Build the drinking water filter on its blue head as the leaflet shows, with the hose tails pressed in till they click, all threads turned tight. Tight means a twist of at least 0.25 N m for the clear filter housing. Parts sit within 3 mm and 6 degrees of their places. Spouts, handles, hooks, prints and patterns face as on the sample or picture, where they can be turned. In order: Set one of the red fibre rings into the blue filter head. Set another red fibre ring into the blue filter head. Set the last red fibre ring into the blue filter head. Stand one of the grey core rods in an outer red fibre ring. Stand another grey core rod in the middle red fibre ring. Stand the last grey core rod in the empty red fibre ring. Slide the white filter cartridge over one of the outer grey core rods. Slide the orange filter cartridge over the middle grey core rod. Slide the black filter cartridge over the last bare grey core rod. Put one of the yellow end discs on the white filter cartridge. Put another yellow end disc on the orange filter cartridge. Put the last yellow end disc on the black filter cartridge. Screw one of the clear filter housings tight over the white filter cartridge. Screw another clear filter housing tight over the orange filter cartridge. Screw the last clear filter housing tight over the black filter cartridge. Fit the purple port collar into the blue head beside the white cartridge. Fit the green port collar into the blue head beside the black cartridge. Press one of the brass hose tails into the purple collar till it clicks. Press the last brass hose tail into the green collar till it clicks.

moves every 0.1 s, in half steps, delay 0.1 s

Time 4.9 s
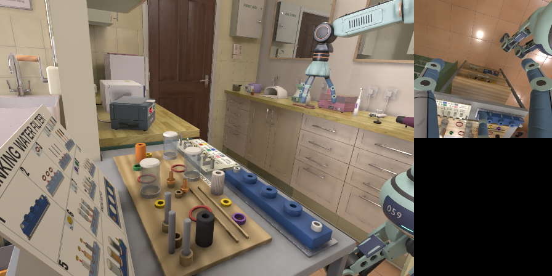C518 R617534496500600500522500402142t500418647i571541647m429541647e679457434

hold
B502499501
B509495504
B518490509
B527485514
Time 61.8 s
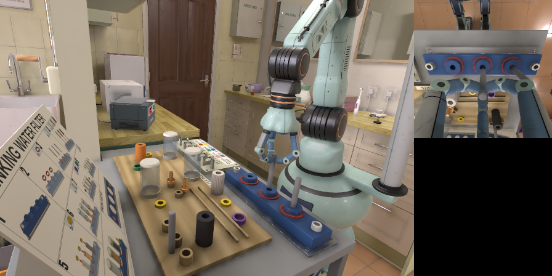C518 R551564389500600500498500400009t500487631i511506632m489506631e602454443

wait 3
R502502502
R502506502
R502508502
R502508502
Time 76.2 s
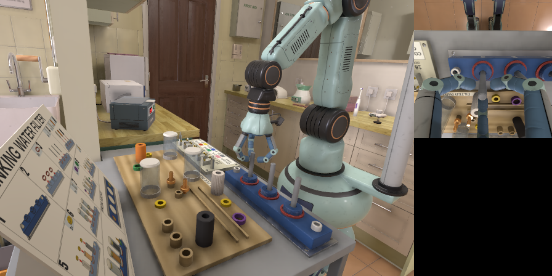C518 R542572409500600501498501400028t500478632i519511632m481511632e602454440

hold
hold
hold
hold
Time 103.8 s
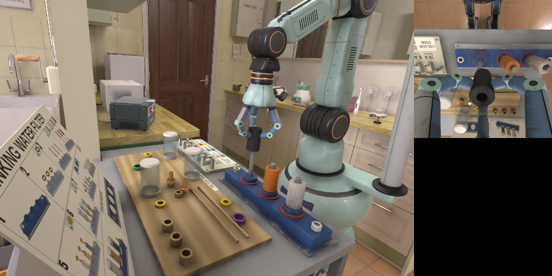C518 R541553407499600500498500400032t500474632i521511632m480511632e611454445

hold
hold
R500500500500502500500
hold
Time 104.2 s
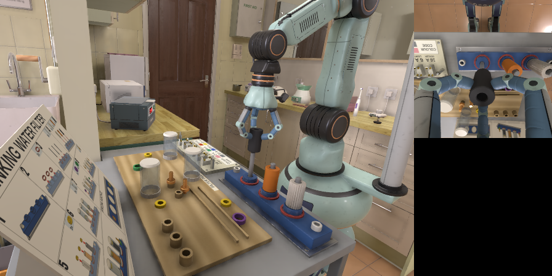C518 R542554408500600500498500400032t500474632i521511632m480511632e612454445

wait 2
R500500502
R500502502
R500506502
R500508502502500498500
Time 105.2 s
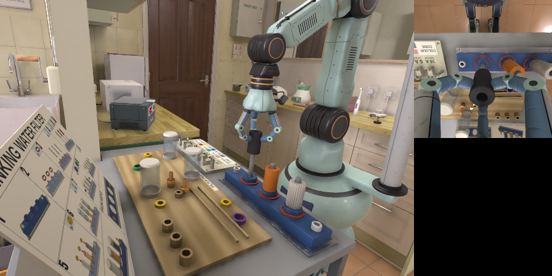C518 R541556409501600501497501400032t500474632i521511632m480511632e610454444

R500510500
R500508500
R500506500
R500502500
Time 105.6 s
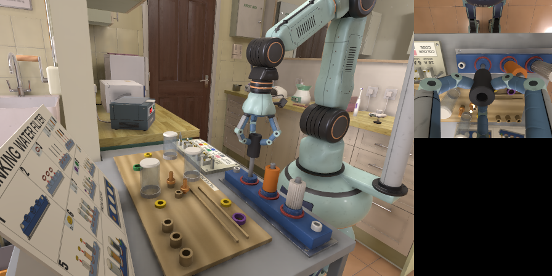C518 R541558409501600502497502400032t500474632i520511632m480511632e608454443

hold
hold
hold
R500504500
R500520500
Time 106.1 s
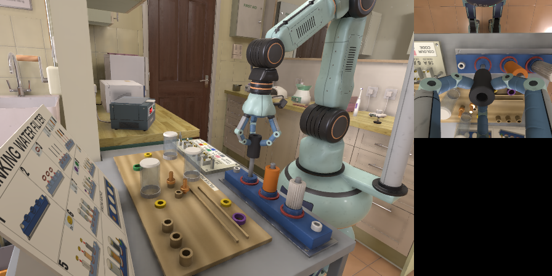C518 R541559409501600502497502400032t500474632i520511632m480511632e608454443

R500540500
R500556500
R500562500
R500552500
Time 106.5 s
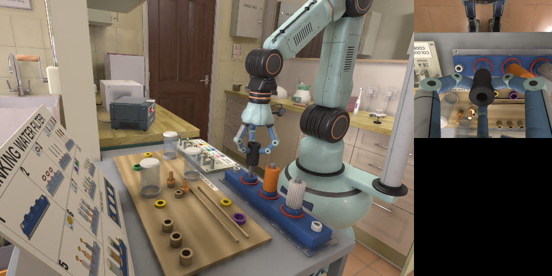C518 R541567409501600502497502400032t500474632i520511632m480511632e604454441

R500536500
R500518500
R500506500
hold
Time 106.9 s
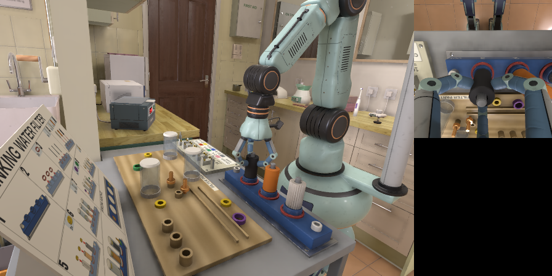C518 R541575409501600502497502400032t500474632i520511632m480511632e598454438

hold
Rt500505497i493497497m506496497
Rt500502499i498499499m502499499
R500498500t500499500i501500500m499500500
Rt500497500i503502500m498501500
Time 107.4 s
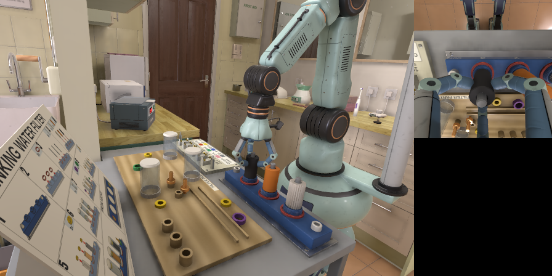C518 R542575409501600502497502400033t500474632i521512632m479511632e598454438

R500500500t500495500i504502500m496502500
Rt500491503i509505502m491506502
Rt500494503i507504503m492505503
Rt500497502i504503502m495503502
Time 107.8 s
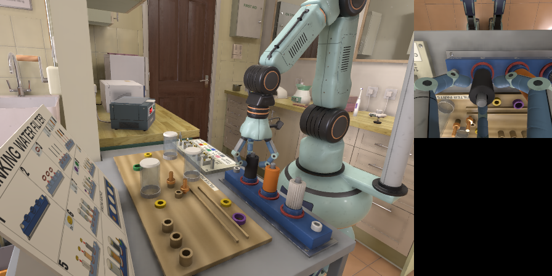C518 R542575409501600502497502400047t500467634i527515634m473515634e599454438

hold
Rt500501500
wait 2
R500478500
R500456500
R500444500
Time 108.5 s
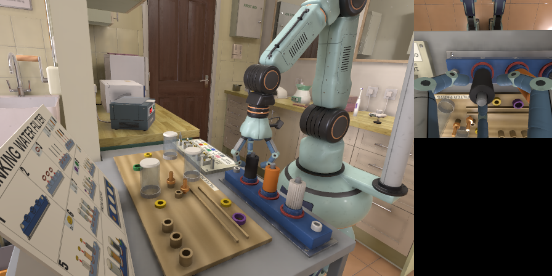C518 R541573409501600502497502400052t500466635i529517635m470517635e600454439

R500444500
R498458498500504500500
R497476495500510500500t500505498i496498498m504498498
R483490477500522498500
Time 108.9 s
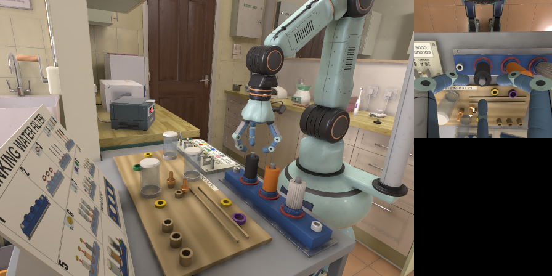C518 R541562408501600502496502400052t500466635i529517635m470517635e607454443

R465498459500532500500t500504498m504498498
R448502438500540500500i498499499m503499499
R439506427500546500500
R443526430500558502500t500501500
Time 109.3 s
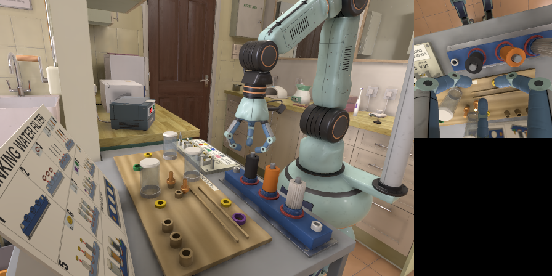C518 R535561400502600502474502403043t500471633i526515633m475515633e598454438

R454552441499568504500t500498500i498499499m502499499
R466578457497568504500t500501500i499499500m500499500
R476594472497562504500
R488590486498550502500
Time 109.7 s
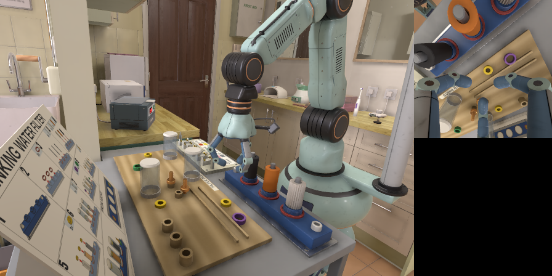C518 R524571387501600501433502426041t500470633i524514632m476514632e582459428

R495578493500538502500
R498558498500526502500
R500538500498514502500
R500520500498506502500
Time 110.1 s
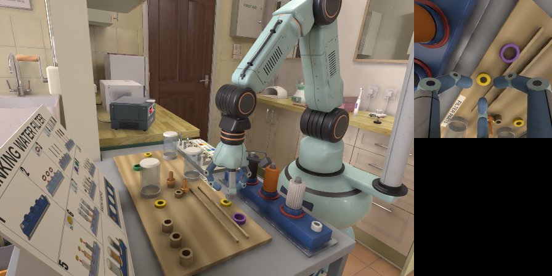C518 R522588385501600501414501449040t500472633i524514633m476513633e573464421

R500506500500502502500
hold
hold
R500510502
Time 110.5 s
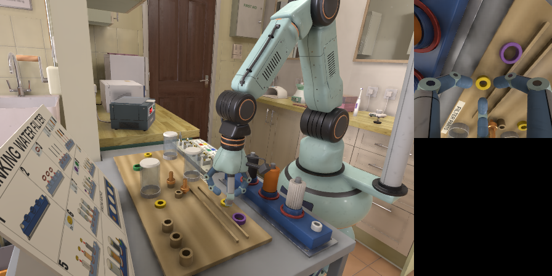C518 R522591385500600500412500452040t500472633i524514633m476513633e572465420

R500520502t500505500i496498500m505498500
R500520500
R500516500i495498500
R502510500t500503500i496497500m504498500
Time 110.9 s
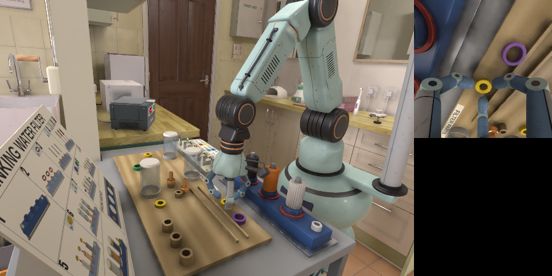C518 R522594385500600500412500452034t500476633i522513633m479512633e570466419

Rt500503500i496497500m504497500
R500500500t500503500i496497500m504497500
Rt500503500i498499500m501500500
Rt500499499i498500499m502500499
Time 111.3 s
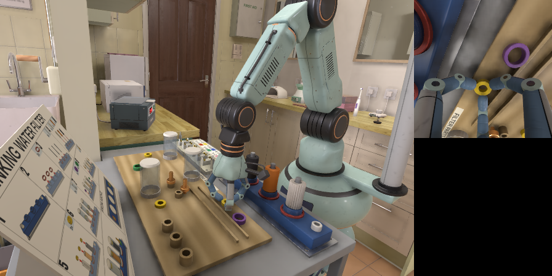C518 R522595385500600500412500452025t500479633i518510633m482510633e569466418

Rt500501498i495498497m504498497
Rt500502498m506497497
Ri495497497
R500498500t500503499
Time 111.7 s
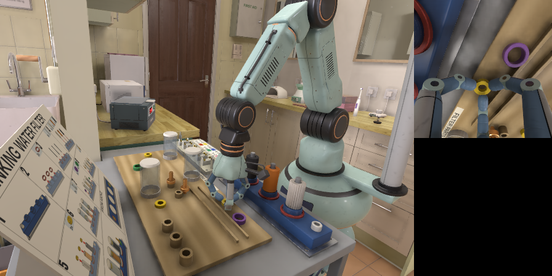C518 R522595385500600500412500452023t500479632i516509632m483509632e569466418

R500480500500498500500t500504498i495497497m505497497
R500458500500494500500t500505498i494497497m506496497
R504430499500482500500i494496496m506496496
R508412497500470498500t500505497i493496496
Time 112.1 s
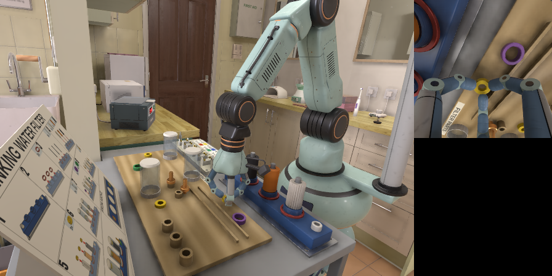C518 R522591385500600500413500450023t500479632i516509632m484509632e572464420

R515410494500466498500
R521420493500464500500
R528430490500462500500
R532442488500464498500
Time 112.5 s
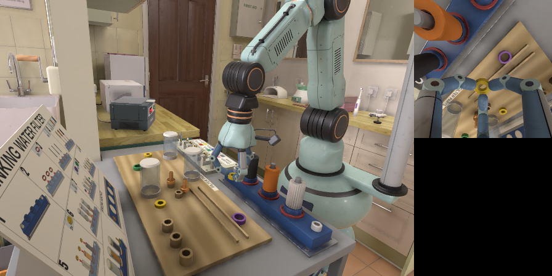C518 R525572384500600500428500430023t500479632i516509632m484509632e583459427

R540452485500464498500
R547464484500464500500
R555476481500464500500
R562486478500466498500
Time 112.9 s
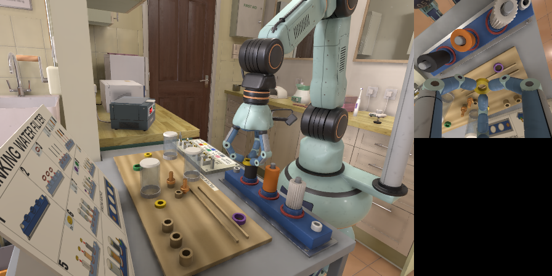C518 R534561381500600500450500413023t500479632i516509632m484509632e591456433

R574494474500468498500t500506497i494495497m506495496
R583502469500472500500
R581508471500472500500
R572512474500468498500
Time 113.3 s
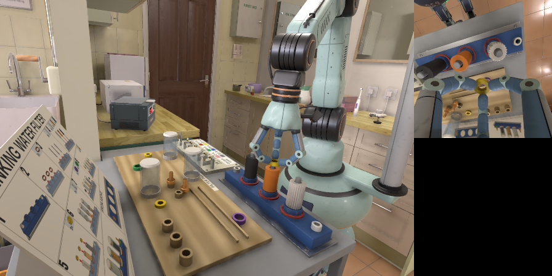C518 R550559375499600500473500404023t500479633i516509633m484509632e596455437

R549516480500468498500
R528518490498472498500
R513512496498484498500
hold
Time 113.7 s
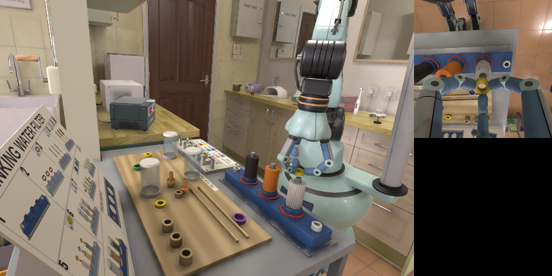C518 R562562371500600500496500400023t500479633i516509633m484509632e596455438

hold
hold
R498502500
R498506500
R498508502
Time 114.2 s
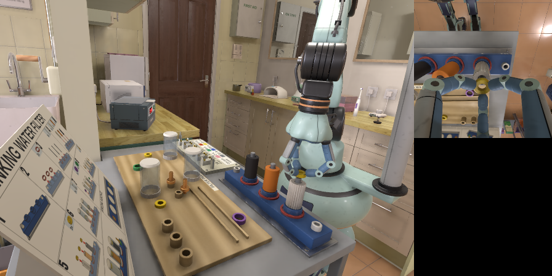C518 R562563371500600500498500400023t500479633i516509633m484509632e596455438

R500510502
R500510500
R500510500
R500512500
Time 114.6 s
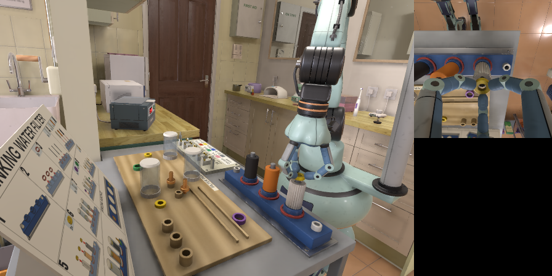C518 R562565371500600500498500400023t500479633i516509633m484509632e595455437

R502512500
R502510500
R500510500
R500512500
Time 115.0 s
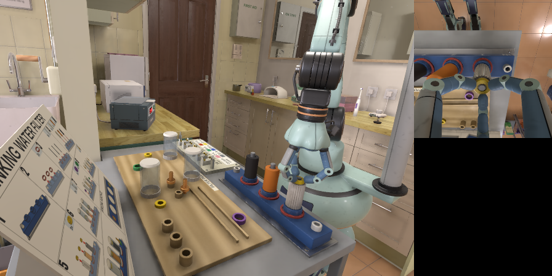C518 R562567371500600500498500400023t500479633i516509633m484509632e594455435

R500500500
hold
R500500500
hold
